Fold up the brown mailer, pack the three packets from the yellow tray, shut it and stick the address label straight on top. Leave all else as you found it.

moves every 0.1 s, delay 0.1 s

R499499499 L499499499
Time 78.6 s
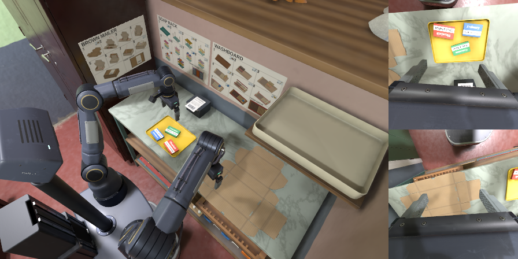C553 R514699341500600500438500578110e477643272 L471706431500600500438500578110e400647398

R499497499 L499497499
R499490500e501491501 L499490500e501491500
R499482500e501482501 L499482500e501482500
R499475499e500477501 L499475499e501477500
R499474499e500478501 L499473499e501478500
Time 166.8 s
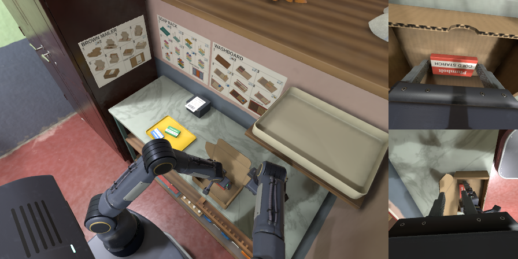C553 R562709339501596529431522431034e536634249 L536761363521595523427500568104e474646332

L498489499
L496470497
L494455495
L493451494
L487458502499500500492
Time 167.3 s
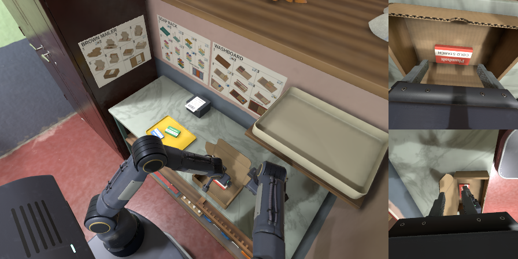C553 R562709339501596529431522431034e536634249 L534748361522595524427500568104e468640331

L475469514500501500500
L463483526500502500500
L457493532500502500500
L456498534500502500500
L456500535500502500500
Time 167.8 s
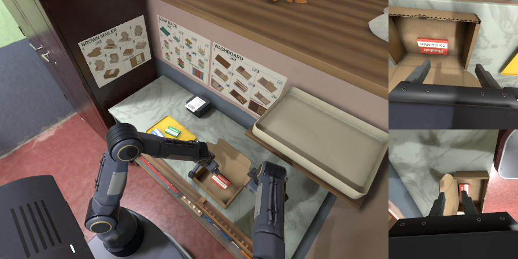C553 R562709339501596529431522431034e536634249 L519737372523595523429500570096e450632336

L455500535500502500500
L456500534500502500500
L456499533
L457499533500502500500
L456500534
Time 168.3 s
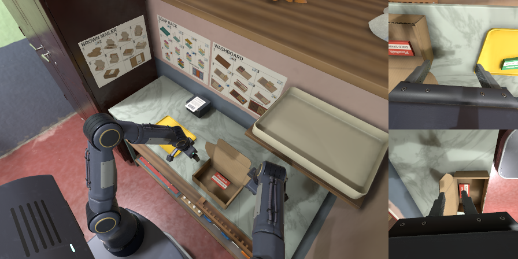C553 R562709339501596529431522431034e536634249 L495737391524595521432501573096e433630345

L457500534500502500500
L456499535501502500500
L457499534501502500500
L456500534500502500500
L455500534500502500500
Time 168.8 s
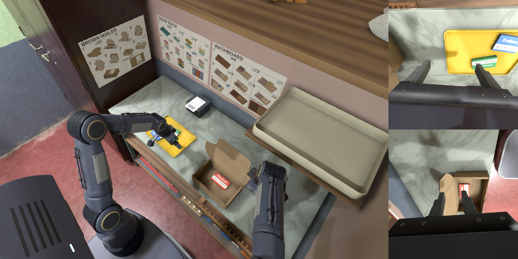C553 R562709339501596529431522431034e536634249 L470737412525595520435501576096e416633352

L456500534500502500500
L456499534500502500500
L457500534501502500500
L457500533501502500500
L467499525
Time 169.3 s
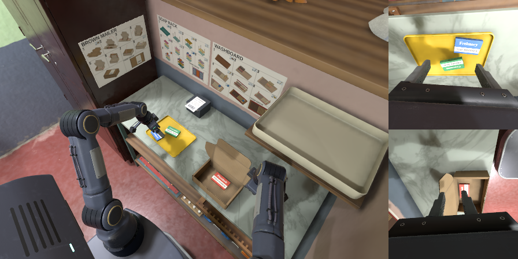C553 R562709339501596529431522431034e536634249 L447737430526595520438501578096e408638358

L482499513
hold
hold
hold
hold
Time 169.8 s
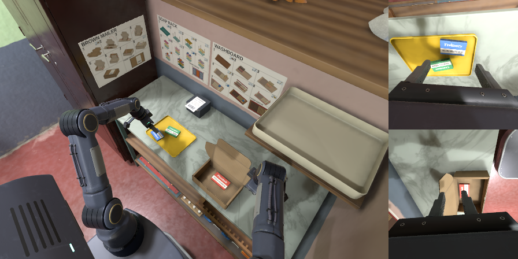C553 R562709339501596529431522431034e536634249 L443737434526595520438500579096e406639359

hold
L501499498
hold
L501499498
L500499499500501500500
hold
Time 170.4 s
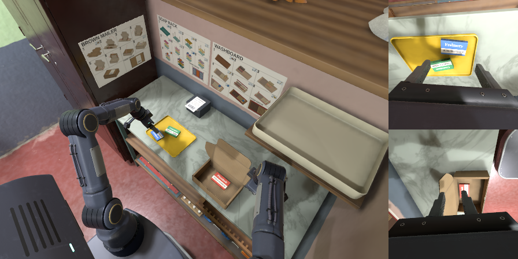C553 R562709339501596529431522431034e536634249 L443737433526595520438500579096e407639359

L500502499
L502516500
L505532503
L506540504500500501500
L505538504
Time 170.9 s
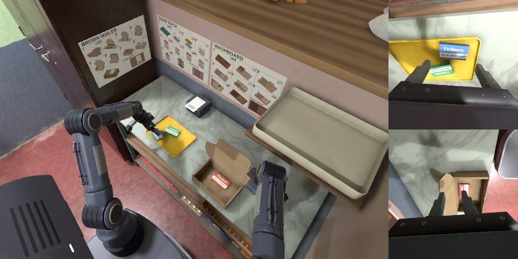C553 R562709339501596529431522431034e536634249 L445746435526595519439501579096e408642363

L504529502
L502519501
L501513500
L501513500
L501507500
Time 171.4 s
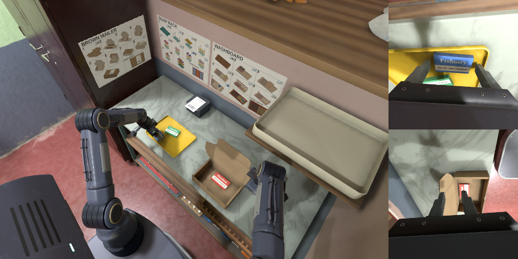C553 R562709339501596529431522431034e536634249 L446760436525595519439500579096e410651371

hold
hold
L500499499501500500460
L500499499501500500460
L500499499500500500460
hold
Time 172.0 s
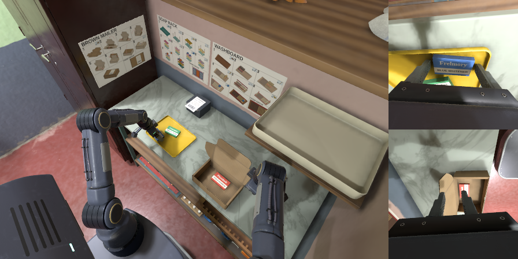C553 R562709339501596529431522431034e536634249 L447761436525595520439499579095e410651372

L500499498500500500460
L500499498500500500490
L499499499500500500490
L499499499500500500490
hold
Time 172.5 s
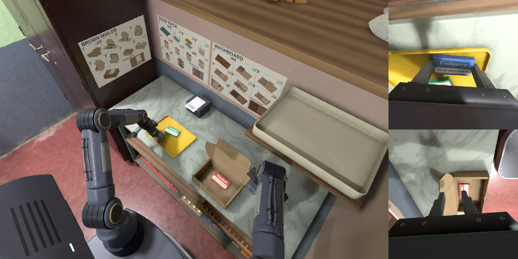C553 R562709339501596529431522431034e536634249 L447761436525595520439500579079e410651371

L500499499
hold
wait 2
L499486498
L499472497
L499459492500499500500
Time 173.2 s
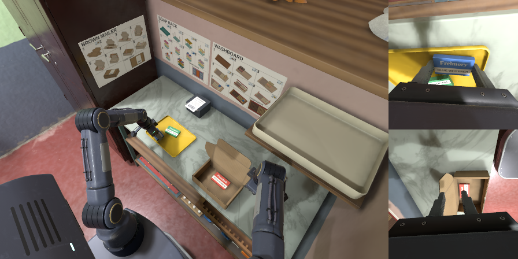C553 R562709339501596529431522431034e536634249 L446757436525595520439499579079e410650371

L502455486
L515462476500498500500
L529477466500498500500
L538488461500498500500
L539494460500498500500
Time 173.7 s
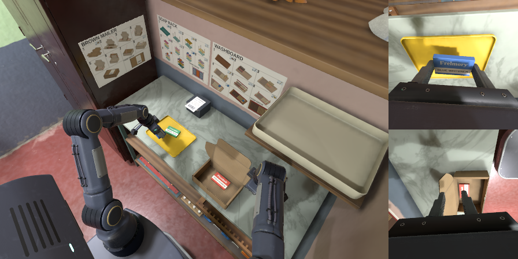C553 R562709339501596529431522431034e536634249 L456740422524595521436499577079e412636356

L539497461
L540497460500499500500
L539497460499498500500
L539497460
L540497460500498500500
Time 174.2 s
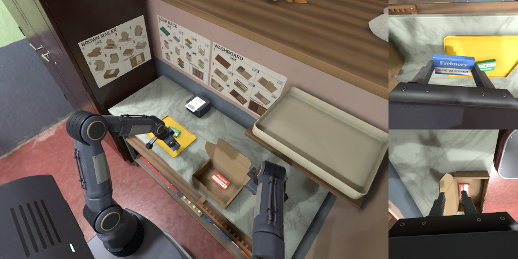C553 R562709339501596529431522431034e536634249 L477739401524595521434500575079e421631348

L540497460500498500500
L539497460500498499500
L539497460500498499500
L538498461
L540497460500498500500
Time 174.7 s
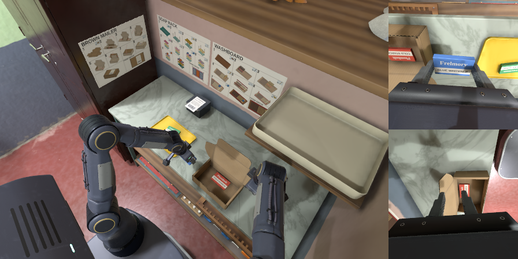C553 R562709339501596529431522431034e536634249 L496738383523595522431500573079e431628342

L539497461500498500500
L540497459500498500500
L539499460
L537502462500498499500
L533509467
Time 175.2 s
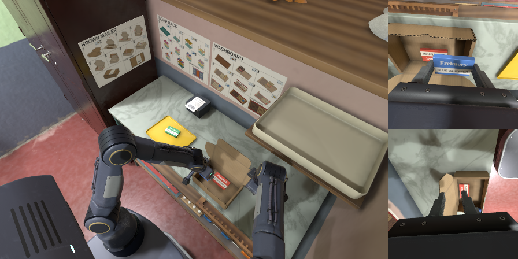C553 R562709339501596529431522431034e536634249 L519737360522595524428499570079e450629329

L526515474500499500500
L515512485
hold
hold
hold
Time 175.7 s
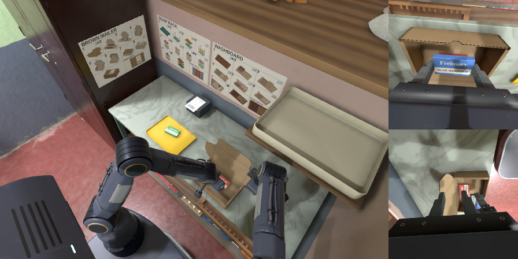C553 R562709339501596529431522431034e536634249 L527742352522595524428499569079e459632324

hold
hold
hold
L498499501
hold
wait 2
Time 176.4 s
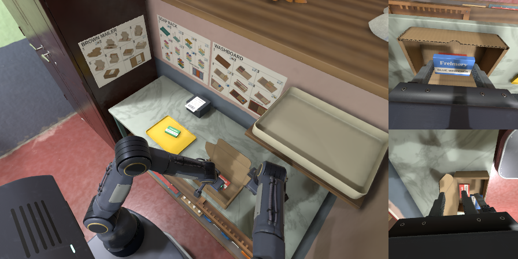C553 R562709339501596529431522431034e536634249 L526742353522595524428499569079e458632325

L500517499
L500534499
L500540500500499499500
L499533500
L498524499
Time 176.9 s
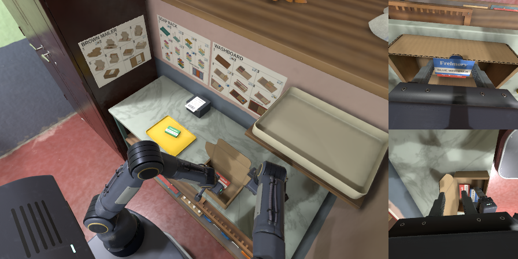C553 R562709339501596529431522431034e536634249 L527757353522595524427500568079e468639324

L499515499
L499508500
L499502500
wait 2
L499500500499500500515
hold
